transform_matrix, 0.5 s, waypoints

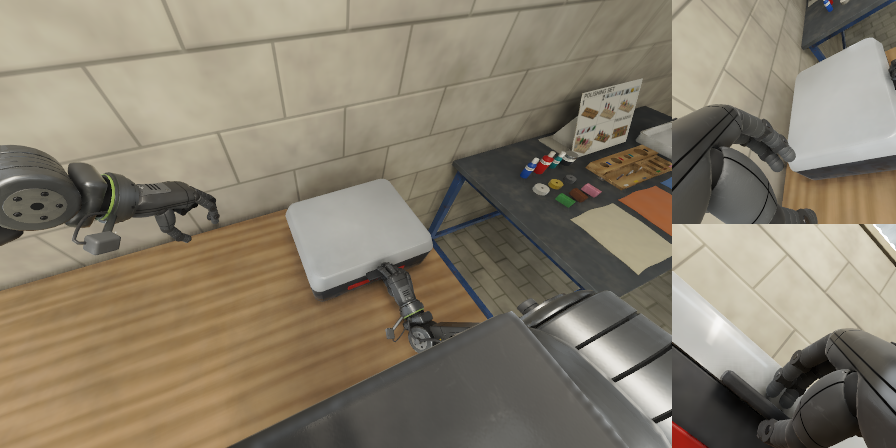R 384 -284 113, 86 0 -51, 51 1 86, 17, tips 12 23 105, 20 53 106, 5 53 105, -8 34 55, -18 33 50. L 459 97 433, 3 -6 -100, -50 86 -7, 40, tips 13 -13 104, 20 -65 105, 6 -65 105, -8 -33 55, -18 -33 50. Base. Head -22 52. Camera 123 -29 781, 57 -23 -79, -37 -93 0
right matrix: -0.007 0.506 0.862 0.384 1.000 0.010 0.003 -0.284 -0.007 0.862 -0.506 0.113; gripper: 0.017; thumb: 0.012 0.023 0.105; index: 0.020 0.053 0.106; middle: 0.005 0.053 0.105; ring: -0.008 0.034 0.055; little: -0.018 0.033 0.050
left matrix: -0.867 -0.498 0.031 0.459 -0.499 0.864 -0.065 0.097 0.006 -0.071 -0.997 0.433; gripper: 0.040; thumb: 0.013 -0.013 0.104; index: 0.020 -0.065 0.105; middle: 0.006 -0.065 0.105; ring: -0.008 -0.033 0.055; little: -0.018 -0.033 0.050
base: 0.000 0.000 0.000
head: -0.384 0.907

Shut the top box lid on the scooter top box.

right matrix: 0.002 0.507 0.862 0.371 1.000 0.005 -0.005 -0.284 -0.006 0.862 -0.507 0.111; gripper: 0.016; thumb: 0.014 0.028 0.103; index: 0.020 0.057 0.106; middle: 0.005 0.057 0.105
left matrix: -0.866 -0.498 0.030 0.458 -0.499 0.864 -0.065 0.097 0.006 -0.071 -0.997 0.433; ring: -0.008 -0.034 0.055; little: -0.017 -0.033 0.050
head: -0.383 0.905
